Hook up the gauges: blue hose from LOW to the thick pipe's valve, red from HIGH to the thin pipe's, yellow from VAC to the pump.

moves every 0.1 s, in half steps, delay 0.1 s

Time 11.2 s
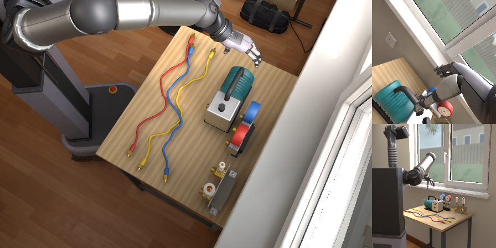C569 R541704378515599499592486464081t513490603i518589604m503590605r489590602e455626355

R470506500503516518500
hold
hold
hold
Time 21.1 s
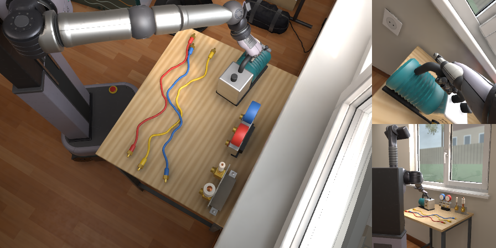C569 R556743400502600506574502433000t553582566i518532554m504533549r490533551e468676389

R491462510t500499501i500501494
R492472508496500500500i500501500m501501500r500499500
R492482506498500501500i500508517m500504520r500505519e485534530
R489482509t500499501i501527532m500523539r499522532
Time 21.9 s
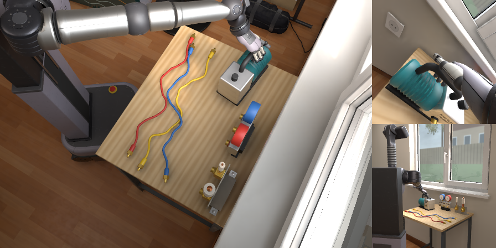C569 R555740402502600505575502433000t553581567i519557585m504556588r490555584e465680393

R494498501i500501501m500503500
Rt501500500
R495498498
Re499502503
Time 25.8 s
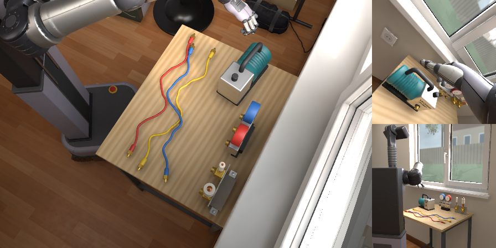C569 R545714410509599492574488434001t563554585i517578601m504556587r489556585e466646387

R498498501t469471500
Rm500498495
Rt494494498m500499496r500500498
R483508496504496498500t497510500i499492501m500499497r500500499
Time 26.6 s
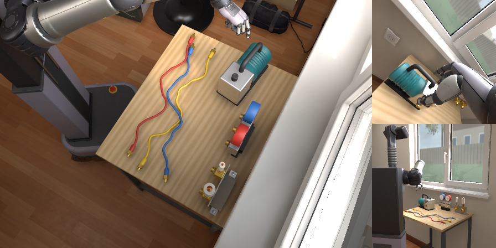C569 R540717408512599497576489437043t513501605i513578606m505537563r491534556e465639381

R385558469531480491500t500511500i500489500
R383562470532480493500t500506500i500492500
R385564469530478494500t501509499i501491499m500500499r500500499
R389570473531478496500t500498500i500498500m500499500r501500500
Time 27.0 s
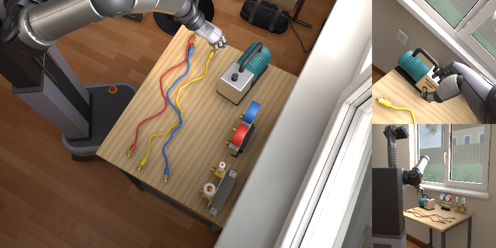C569 R524725404517598512582493444026t513513605i513566606m505537563r491534556e461631369

R399580482533478495500t500503500i500497500m500499500r501500500
R416592492533480495500t500513497i501486497m500500499r500500499
R439604504533480495500t500501500i500499500m500501500r499500500
R461608515531482496500t499500500i499502500
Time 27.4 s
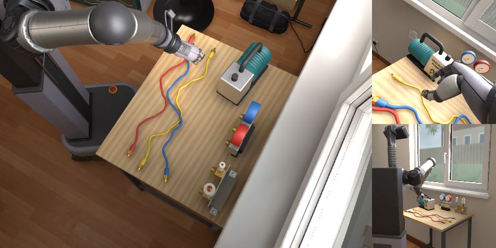C569 R505739400517592534589500455015t513519604i513558605m505536562r492534555e462638354

R482602519527484497500m500500501r500500501
R493582518521488498500t500498500
R499550513512492497500
hold
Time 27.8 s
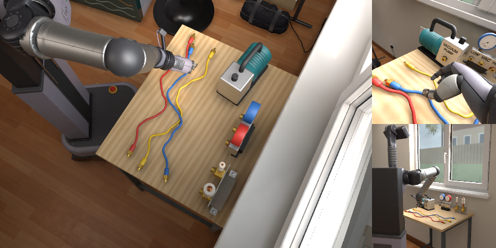C569 R500754402515586549593505463016t512519604i513560605m505537562r491534556e465657347

R500504504502498499500
hold
hold
R500520511
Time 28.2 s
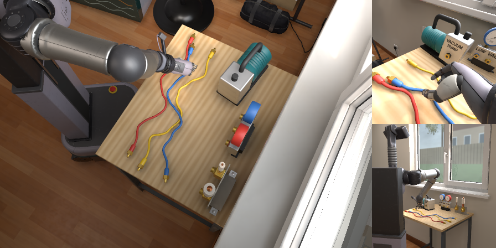C569 R500759403515584552594505465017t513518604i512560605m505536563r492534556e465661347

R500542520502502499500
R500552526
R504546524
R506532519
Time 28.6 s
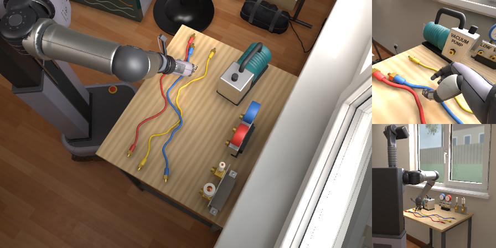C569 R501765406515584553593506465017t513518604i512560605m505536563r492534556e466665349

R504522516
R502512510
hold
hold
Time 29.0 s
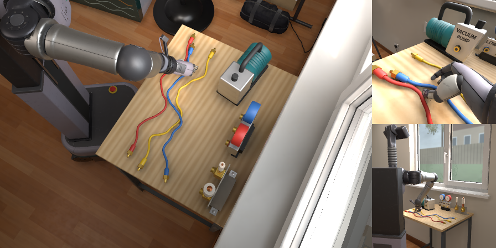C569 R501769408515583553593505464017t513518604i512560605m505536563r492534556e467670353

hold
Ri500500501
hold
R501502502
hold
R501502502i500501500
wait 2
R501506502i500502500
R503510503
Ri499503500
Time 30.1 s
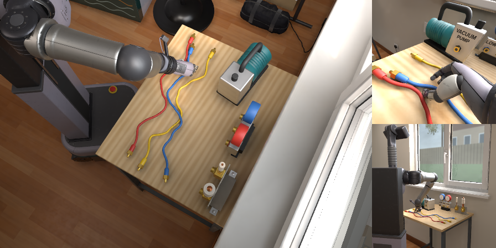C569 R502769408516583553593505464017t513518604i513559605m505536562r492534556e467670353

hold
Ri499505501
Ri499506501
hold
Ri498507501
R498506505t500504500i499500501
R497500508i499499501
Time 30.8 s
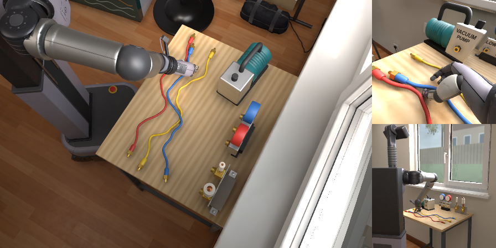C569 R502769408516583553593504464016t513518604i513557604m505536562r492534556e467671353

R494498516499498503500
R487498525t501511498i502490498m500500499r500500499
R487500536t502525491i504475490m500500497r500500497
R495500544t504534484i506467482
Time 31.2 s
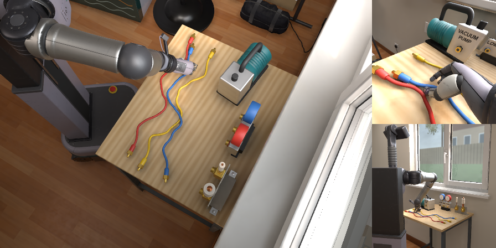C569 R501769410515584553593505465005t513527603i514551604m505536562r492534555e467670354

R502498545t499493502i497508502m500500501r500500501e506510530
R504500540t498490503i495511503
R504500531t500488503i495512503
R504502520t500490502i497506501
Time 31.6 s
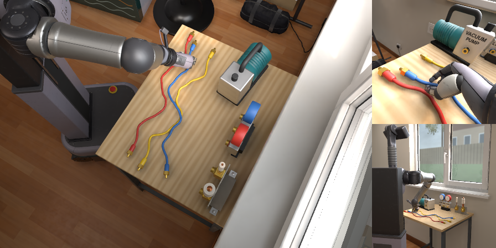C569 R501769416515584553593505465003t512528603i514552605m505536562r492534555e468671359

R501502513t500493501i499502500
Rt500498500
Rt501500500
hold
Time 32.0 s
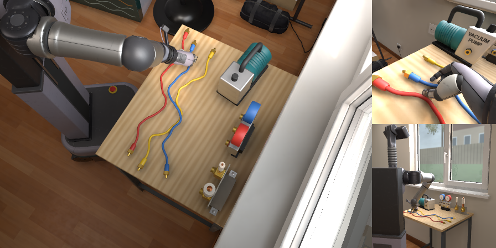C569 R502769418515584553593505465015t512519605i512556605m505536562r492534556e469672360

Rt501502499
Rt500503499
Ri500501500
Rt500502500
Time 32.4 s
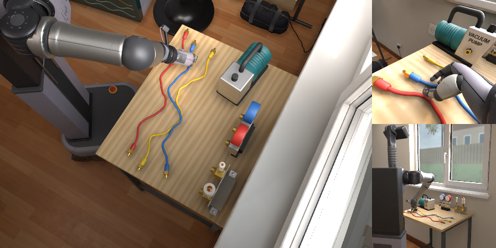C569 R502769419515584553593505465011t513522604i513556605m505536562r492534556e469672361

R499500503500500500500
R500494504500504500500
R502490510500506500500
R508490518
R508496523i500499500
R507504521
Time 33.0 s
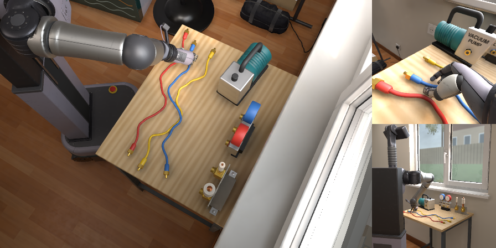C569 R502768420516584552593505463011t513523604i513556605m505536562r492534556e469671362

R504510514
hold
hold
R498502501
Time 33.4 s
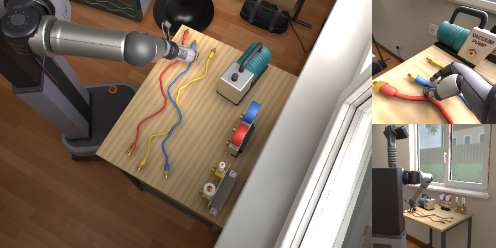C569 R503769422517584552592505462010t513523605i513555605m505536562r492534556e469672364

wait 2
Rt500505500i500496500
hold
Rt500505500i500496500
Rt500505500i501495500
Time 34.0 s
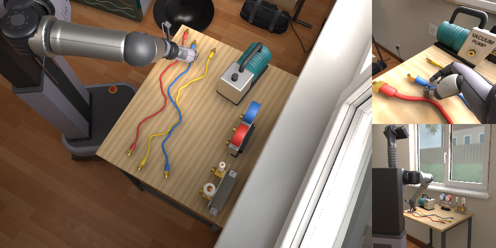C569 R504769422517584552592505462008t513525605i513554605m505536562r492534556e469672364

Rt500505500
Rt500505500i501495500
Rt500505500i500495500
Rt500506500i500494500
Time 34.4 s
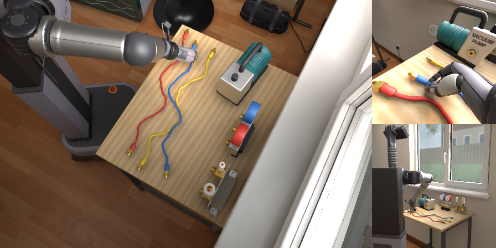C569 R503769422517584552592505462000t513530605i514550606m505536562r492534556e469672364

Rt499508499i500493499
Rt500507498
Rt501518494i503484494m500500499r500500499
Rt503527489i505475489m500500497r500500497
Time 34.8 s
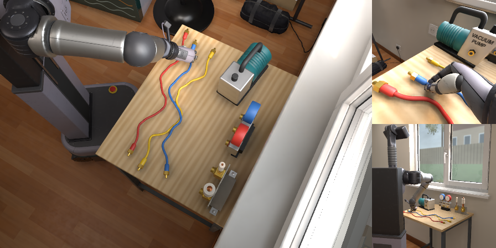C569 R503769422517584552592505462000t513530606i513548607m505536562r492534556e469672364

R499494503500504500500t503533485i506470485
R498466501501514502500m500500497
R497442499501526502500m500500497r500500498
R498430494501538502500r500500498
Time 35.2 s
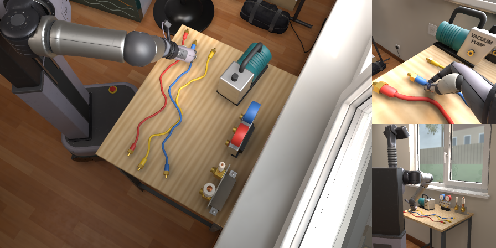C569 R503768422518584552592505460000t513530606i513547606m505536559r492534553e469672364

R493434490502544504500t503533485m500500497r500500498
R493440483502546504500r500500498
R492446477502546504500m500500497r500500498
R492450471502546504500r500500498
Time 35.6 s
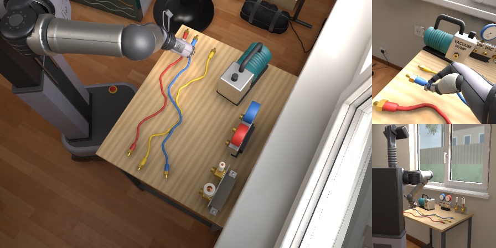C569 R503757421528583548580508441000t513530606i513547606m505537556r492534550e469664364

R490456467503546503500r500501498
R490460461503546503500m500501499
R490464456503548501500m500501499r500501499e496494480
R491468454503548501500r500501499
